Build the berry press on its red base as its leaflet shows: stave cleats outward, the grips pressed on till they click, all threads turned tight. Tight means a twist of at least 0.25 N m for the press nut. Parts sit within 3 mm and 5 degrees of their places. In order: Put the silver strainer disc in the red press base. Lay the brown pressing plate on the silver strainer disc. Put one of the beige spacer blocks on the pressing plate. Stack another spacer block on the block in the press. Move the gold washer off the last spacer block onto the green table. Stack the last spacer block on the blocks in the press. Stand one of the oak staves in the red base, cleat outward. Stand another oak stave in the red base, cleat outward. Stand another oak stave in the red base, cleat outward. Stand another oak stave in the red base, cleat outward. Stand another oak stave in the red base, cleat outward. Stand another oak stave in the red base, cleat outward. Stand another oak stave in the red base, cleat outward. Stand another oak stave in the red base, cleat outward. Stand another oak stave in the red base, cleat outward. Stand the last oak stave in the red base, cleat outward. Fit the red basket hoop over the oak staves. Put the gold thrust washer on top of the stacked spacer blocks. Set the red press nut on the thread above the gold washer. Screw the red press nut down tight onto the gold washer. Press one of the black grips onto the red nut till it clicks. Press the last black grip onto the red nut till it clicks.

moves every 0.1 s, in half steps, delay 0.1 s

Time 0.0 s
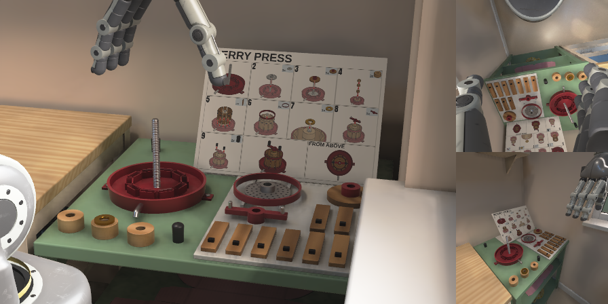C522 R471575515500600500412500547153t500408676i530590678m500590678r470590678e425492429

hold
Ri500503499r500503499
Ri500513494r500513494
Ri500520490r500520490
Ri500527483r500527483
Ri500521485r500521485
Ri500513490r500513490
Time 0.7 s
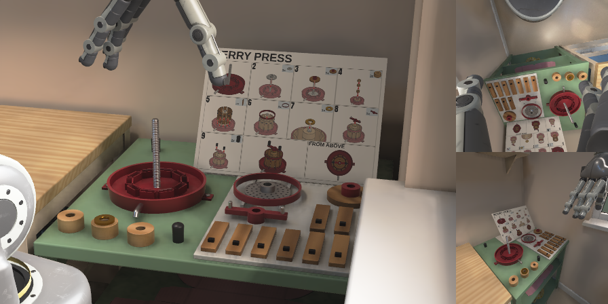C522 R471575515500600500412500547153t500407676i530618662m500590678r470618662e425492429

Ri500507494r500507494
hold
Rt500501500m500499500
R508498502500504500500t500509500m500491500
R517494506500508500500t500512500i500502498m500488500r500502498
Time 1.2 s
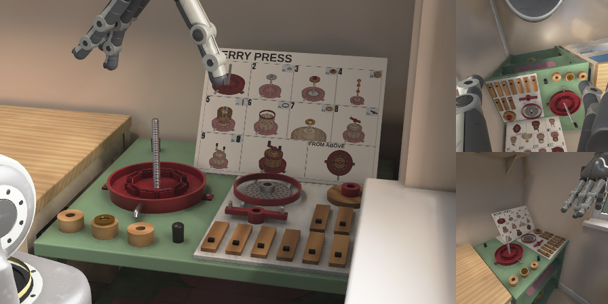C522 R472575515500600500412500548153t500410676i530622659m500587679r470622659e425492429

R525492508500512500500t500511499m500489499
R527496509500514500500t500509499m500490499
R526500511500512500500t500507500m500489500
R526504511500512500500t500507500m500488500
R527508509500512500500t500507500m500488500
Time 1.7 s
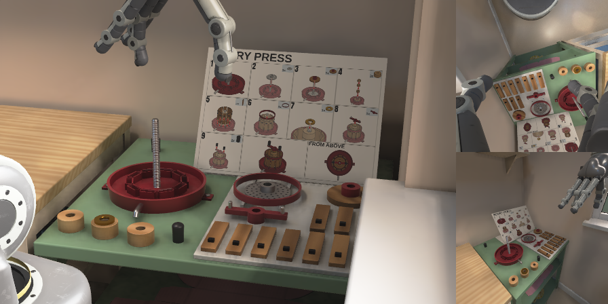C522 R479574518500600500419500558119t500425676i530622660m500567678r470622660e430492434

R527512509500512500500t500507500m500488500
R527512509500512500500t500508500m500488500
R525512508501512498500t500508499m500488500
R524514507501512498500t500509499m500488496
R524516507500512500500t500509500m500488491
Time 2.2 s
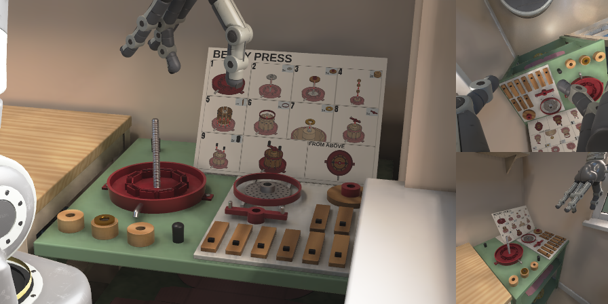C522 R486578520500600500426500567089t500436676i530622660m500548677r470622660e434493438

R524516510500512500500t500510500m500487483
R524516510500512500500t500510500m500488486
R524514507501512498500t500510500m500496493
R522516506503512499500t500512493m500497498
R521518508502512501500t500512488m500498499
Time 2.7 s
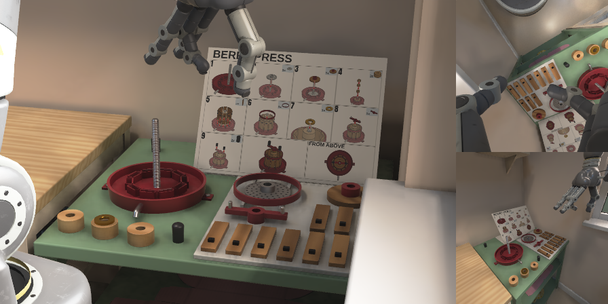C522 R493582523500600500435500576059t500451675i530622660m500533661r470622660e438494443

R523518509500512500500t500512484
R523518509501512498500t500511489
R522518506501512498500t500507500i500501499m500492498r500501499
R522520506500512500500t500496504i500503497m500499500r500503497
R523520509500512500500t500498499
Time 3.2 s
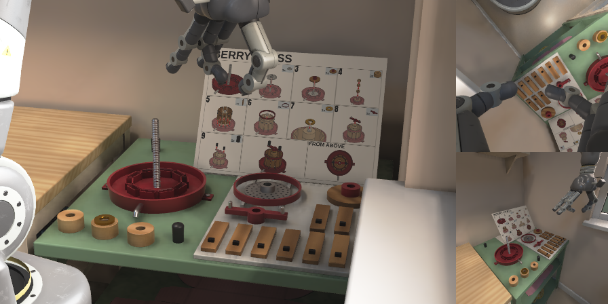C522 R499587525500600500444500583039t500465663i530621660m500527659r470621660e443496447

R521520508500512500500t500500495
R519520507500512500500t500503496
R519520507501512498500t500500499m500498499
R519522507501512498500t500505499i500501499m500488496r500501499
R514514504500510500500t500502500i500505496m500501501r500505496
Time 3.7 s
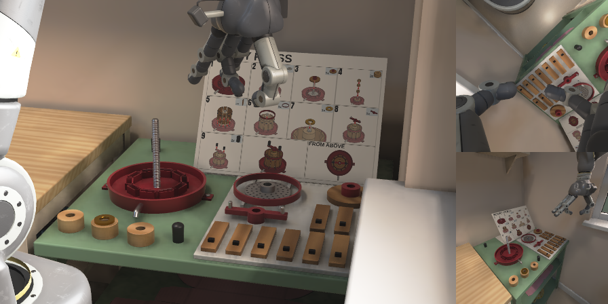C522 R505593527500600500455500589037t500466658i530621661m500526658r470621661e447498451

R506506501
Ri500504496m500507502r500504496
Ri500501499r500501499
hold
R500506500
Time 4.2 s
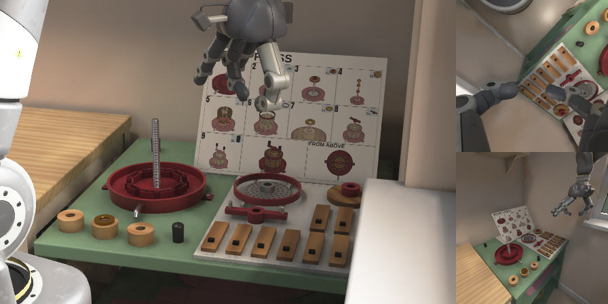C522 R505594527500600500456500590040t500467658i530625657m500531660r470625657e447498452

R500520500e499518497
R500536500e499536497
R500546500e498544499
R500544500e498542499
R498538499e499540497
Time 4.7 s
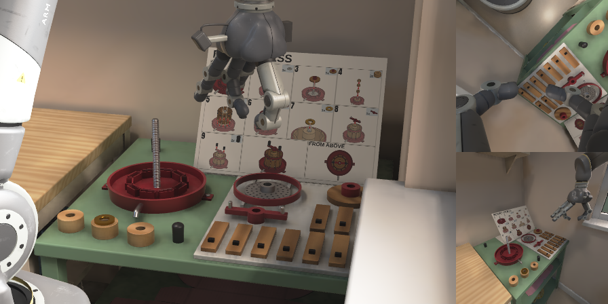C522 R505604527500600500456500590040t500467658i530625657m500531660r470625657e448507452

R500522500e498530496
hold
R500500500
hold
hold
